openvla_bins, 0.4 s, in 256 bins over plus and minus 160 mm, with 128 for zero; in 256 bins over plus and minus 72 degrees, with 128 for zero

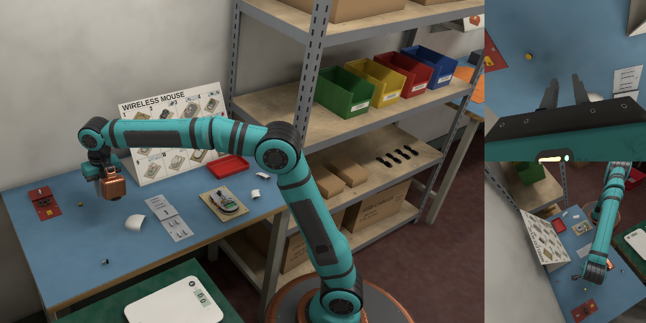R -454 97 1442, -7 81 59, 82 -29 50, 27. Camera 1829, 8 -81 -58

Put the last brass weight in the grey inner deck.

83 139 132 128 128 128 62
